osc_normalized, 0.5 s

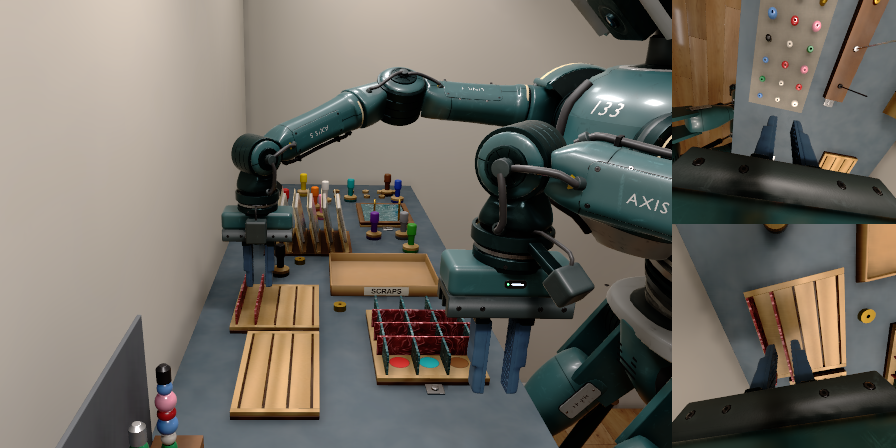R 596 -71 59, 0 -1 -100, -100 -1 0, 20. L 331 363 152, 1 0 -100, 100 1 1, 20. Base. Camera 495 853 466, -2 -95 -32, -100 2 2

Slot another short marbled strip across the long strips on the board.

[0.004, -0.002, -0.103, 0.006, 0.004, -0.008, 0.63, 0.000, 0.000, 0.000, 0.000, 0.000, 0.000, 0.63, 0.000, 0.000, 0.000]
